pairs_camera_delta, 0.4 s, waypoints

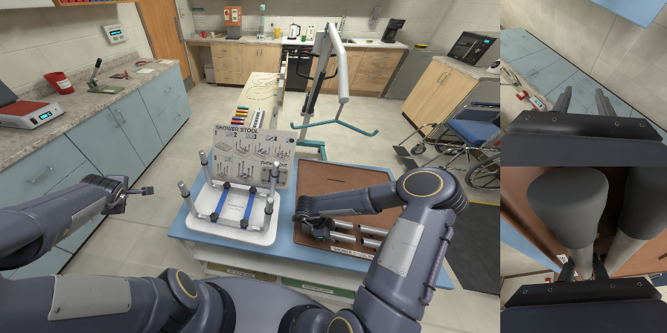R 335 284 707, 62 62 48, 24 -73 64, 30. L -435 101 585, -42 19 89, 3 98 -20, 45. Base. Camera 728, 0 -70 -71

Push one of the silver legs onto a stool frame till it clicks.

R: position x=-9 y=-24 z=-20 rotation rx=+0.2 ry=-0.7 rz=+1.0 grip=-30 | L: position x=+0 y=+0 z=+0 | base forward=+0 left=+0 turn_left=+0.0
